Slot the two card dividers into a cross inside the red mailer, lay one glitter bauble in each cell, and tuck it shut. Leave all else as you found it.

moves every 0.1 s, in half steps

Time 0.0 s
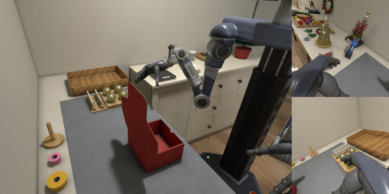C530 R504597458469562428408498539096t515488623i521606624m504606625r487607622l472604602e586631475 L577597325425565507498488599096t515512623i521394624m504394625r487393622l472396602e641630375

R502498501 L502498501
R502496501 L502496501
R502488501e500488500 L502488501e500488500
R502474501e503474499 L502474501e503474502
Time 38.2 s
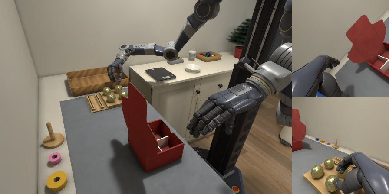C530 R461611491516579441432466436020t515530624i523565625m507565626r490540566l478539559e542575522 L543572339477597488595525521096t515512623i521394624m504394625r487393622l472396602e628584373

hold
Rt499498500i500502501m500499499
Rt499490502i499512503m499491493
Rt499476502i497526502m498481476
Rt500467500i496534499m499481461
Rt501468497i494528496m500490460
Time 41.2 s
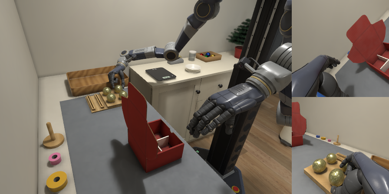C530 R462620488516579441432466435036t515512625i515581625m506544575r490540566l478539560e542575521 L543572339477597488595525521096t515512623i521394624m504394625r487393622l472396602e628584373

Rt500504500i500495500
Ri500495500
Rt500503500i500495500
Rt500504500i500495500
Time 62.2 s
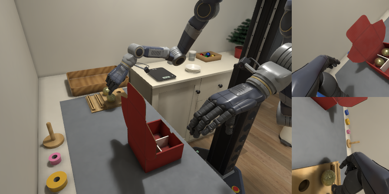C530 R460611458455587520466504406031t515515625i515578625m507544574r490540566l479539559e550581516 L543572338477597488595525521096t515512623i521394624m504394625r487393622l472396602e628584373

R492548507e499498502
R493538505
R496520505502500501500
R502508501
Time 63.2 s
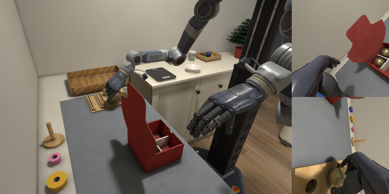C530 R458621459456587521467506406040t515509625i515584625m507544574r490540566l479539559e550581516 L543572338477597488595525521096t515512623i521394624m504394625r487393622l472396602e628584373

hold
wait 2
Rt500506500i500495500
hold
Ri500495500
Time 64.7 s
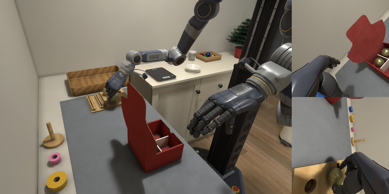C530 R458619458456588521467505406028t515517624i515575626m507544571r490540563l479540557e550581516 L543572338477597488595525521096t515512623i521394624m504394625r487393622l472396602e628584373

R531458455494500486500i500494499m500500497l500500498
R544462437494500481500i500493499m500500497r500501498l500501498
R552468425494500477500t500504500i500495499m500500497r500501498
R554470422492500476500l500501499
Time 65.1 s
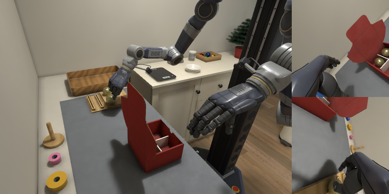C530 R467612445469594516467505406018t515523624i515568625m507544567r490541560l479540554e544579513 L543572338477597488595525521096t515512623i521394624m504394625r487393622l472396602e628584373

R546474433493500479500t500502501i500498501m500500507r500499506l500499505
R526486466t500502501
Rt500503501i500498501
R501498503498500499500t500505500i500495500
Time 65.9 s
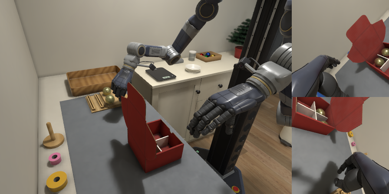C530 R473609436479597513468505405004t515533625i516559626m507544574r490540566l479539559e540578510 L543572338477597488595525521096t515512623i521394624m504394625r487393622l472396602e628584373

Rt500505500i501494500
Rt500505500i501494500
Rt499505500
R496500509496502500500t500493500i499509500
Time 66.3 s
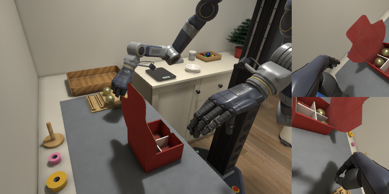C530 R473608436478597513468505405000t515538625i517552626m507544574r490540566l479539559e540578510 L543572338477597488595525521096t515512623i521394624m504394625r487393622l472396602e628584373

R484498523489506499500t500484500i498522501
R473498536483508498500t500476500i498526500
R471498541480508499500t500474500i499526499
R470500543479508498500
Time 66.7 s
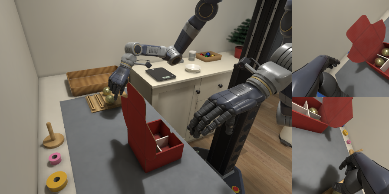C530 R468608442480598503463495407030t515516625i515579626m507544574r490540566l479539559e544579512 L543572338477597488595525521096t515512623i521394624m504394625r487393622l472396602e628584373

R468500542479510497500
R469498540481510497500t500497499
R469498540480510499500
R472500540480508499500
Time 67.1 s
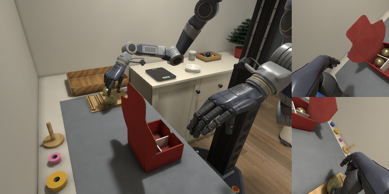C530 R461608451481598489456482412044t515507624i515587625m507544574r490540566l479539559e546580514 L543572338477597488595525521096t515512623i521394624m504394625r487393622l472396602e628584373

R475500537483508498500
R482498527487506498500
R491498513
hold
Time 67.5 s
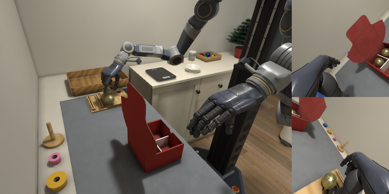C530 R457609456482596480452474416044t515506624i515587625m507544574r490540566l479539559e547580515 L543572339477597488595525521096t515512623i521394624m504394625r487393622l472396602e628584373

hold
hold
hold
hold
R504500500
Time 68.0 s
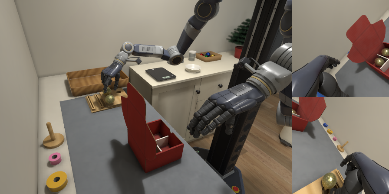C530 R457608456482596481453474416044t515506624i515587625m507544574r490540566l479539559e547580515 L543572338477597488595525521096t515512623i521394624m504394625r487393622l472396602e628584373

R505500498
hold
hold
hold
R500522500t500503500i500499500
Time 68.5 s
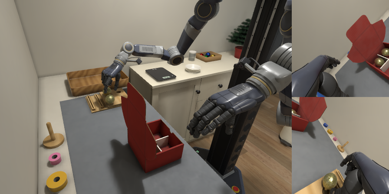C530 R457609456482596481453474416044t515506624i515587625m507544574r490540566l479539559e547580515 L543572338477597488595525521096t515512623i521394624m504394625r487393622l472396602e628584373

R496542498497500501500t500507500i500494500m500500498r500500498l500500499
R495546496t500503500i500498500m499500500r499500500l501500500e501502498
R496540498t500506500i500494500m500500499r500500499l500500499
R499522502t500498500i500501500m500500501r500500501l500500501
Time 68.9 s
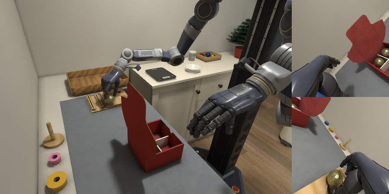C530 R456618455482596480453473416037t515511624i515583625m506544573r490540565l479539559e547581514 L543572338477597488595525521096t515512623i521394624m504394625r487393622l472396602e628584373

hold
hold
hold
Rt500505500i500496500
hold
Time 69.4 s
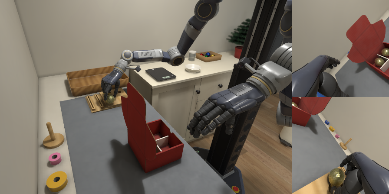C530 R456619455482596480453473416040t515509624i515584625m506544574r490540566l478539560e548581514 L543572338477597488595525521096t515512623i521394624m504394625r487393622l472396602e628584373

Rt500505500i500495500
Rt500504500i500495500
Rt500503500i500495500
Rt500503500i500495500
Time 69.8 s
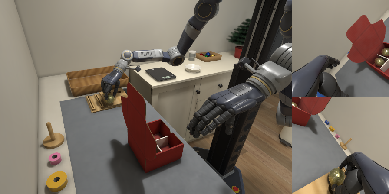C530 R456619455482596480453473416030t515516624i515577626m506544574r490540566l478539560e548581514 L543572338477597488595525521096t515512623i521394624m504394625r487393622l472396602e628584373

Rt500504500i500495500
Rt500501500i500498500
Rt501505500i501494499m500500498r500500498l500500498
Rm500500497r500500497l501500497
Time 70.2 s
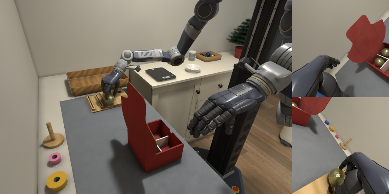C530 R456619455482596480453473416028t515516624i515575625m506544573r490540565l478539559e548581514 L543572338477597488595525521096t515512623i521394624m504394625r487393622l472396602e628584373

R504496497t500507499i500493499m500500497
R516478481502500496500i500494499m500500497r500500497l501500497
R531460464504496491500m500500497r500500497
R546458442506494487500m500500497l500500498
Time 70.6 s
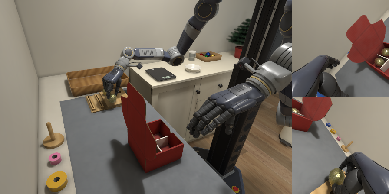C530 R460613450486597481453477415027t515517624i515575625m506544569r490540561l479539555e547581514 L543572338477597488595525521096t515512623i521394624m504394625r487393622l472396602e628584373

R559464426505492485500
R565470418503492484500m500500498r500501499l500501499
R565472418504492482500
R566472421504490482500e467486486
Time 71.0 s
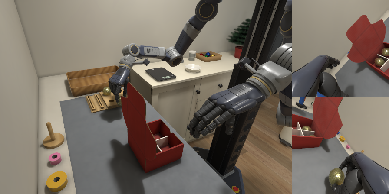C530 R473608434498599484455485412027t515517624i515575625m506544567r491540560l479540554e544580510 L543572338477597488595525521096t515512623i521394624m504394625r487393622l472396602e628584373

R564470420503490484500r499501499l500501499
R564472420504492482500
R567478419504492482500
R568484420503492486500
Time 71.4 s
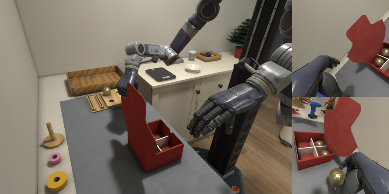C530 R490602414513598489461495408027t515517624i515575625m506544567r490541559l478541553e536577504 L543572338477597488595525521096t515512623i521394624m504394625r487393622l472396602e628584373

R568490420502492487500
R570494421502494487500e474486458
R570498421502494487500e476484455
R570500421502494487500e481484448
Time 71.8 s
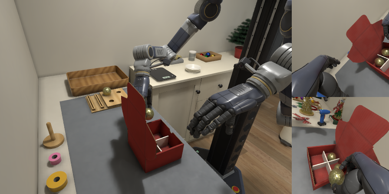C530 R505601396523597492466501406027t515517624i515575625m506544567r490541559l478541553e531574495 L543572338477597488595525521096t515512623i521394624m504394625r487393622l472396602e628584373

R572500422502494487500e483484443
R572500422502494487500e485482439
R567502422502494487500
R552502430502496492500
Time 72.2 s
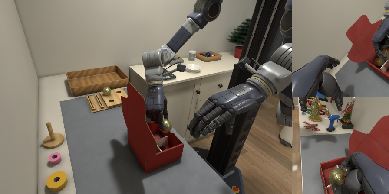C530 R521602378533594496470506405027t515517624i515575625m506544567r490541559l478541553e527570482 L543572338477597488595525521096t515512623i521394624m504394625r487393622l472396602e628583373

R536504444501498494500
R518502469
hold
hold
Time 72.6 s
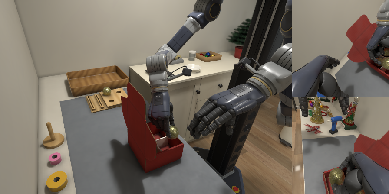C530 R524602372535594496471507405027t515517624i515575625m506544567r490541559l478541553e527567475 L543572338477597488595525521096t515512623i521394624m504394625r487393622l472396602e628584373

hold
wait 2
R501500503
R500500504
hold
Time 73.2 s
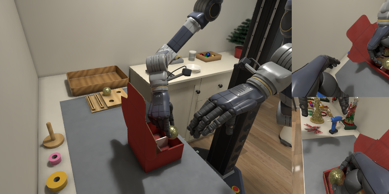C530 R524602372535594496471507405027t515517624i515575625m506544567r490541559l478541553e527568475 L543572338477597488595525521096t515512623i521394624m504394625r487393622l472396602e628584373

hold
hold
R501530503
R501562503499498502500
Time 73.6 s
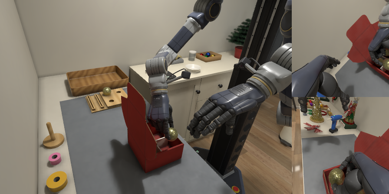C530 R524605372535594496471507405027t515517624i515575625m506544567r490541559l478541553e528568475 L543572338477597488595525521096t515512623i521394624m504394625r487393622l472396602e628584373

R503568504
R501558503500500500500
R501544503
R501532503
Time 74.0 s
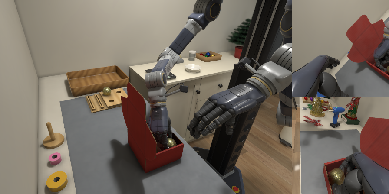C530 R524619373535594496472507404027t515517624i515575625m506544567r490541559l478541553e532571475 L543572338477597488595525521096t515512623i521394624m504394625r487393622l472396602e628584373

R501526503
R501524503
R501514503
hold
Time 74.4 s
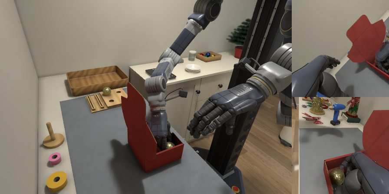C530 R524623373534594496471507404027t515517624i515575625m506544567r490541559l478541553e533572475 L543572338477597488595525521096t515512623i521394624m504394625r487393622l472396602e628584373

hold
Rt500505500i501496500
Rt500502500i500498500
Rt500499500i500501500
Rt500498500i500502500
Rt500498500
hold
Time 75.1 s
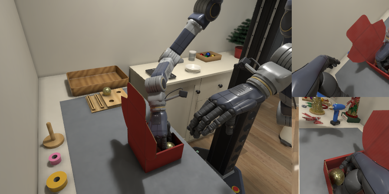C530 R524623373534594496471507404031t515515624i515577626m506544567r490541559l478541553e533572475 L543572338477597488595525521096t515512623i521394624m504394625r487393622l472396602e628584373

R501492503i500501500m500500501r500500501l500500501
R501462503t500501500i500501500m500500504r500499503e486490502
R500430504i500501500m500500506r500499505l500500503e478484505
R495414511501500503500m500500505l501498503e475482506
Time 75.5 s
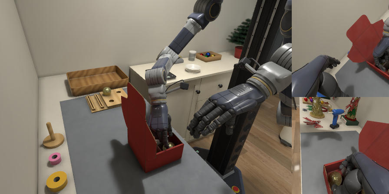C530 R523613373534594496471506404031t515515624i515578626m506544571r490540563l478541556e530571476 L543572338477597488595525521096t515512623i521394624m504394625r487393622l472396602e628584373

R487414522501500507500m500500504r500501503l501498503
R470442548505500516500r500500502l501499503
R453476573507500526500l500500502
R447494585509498531500
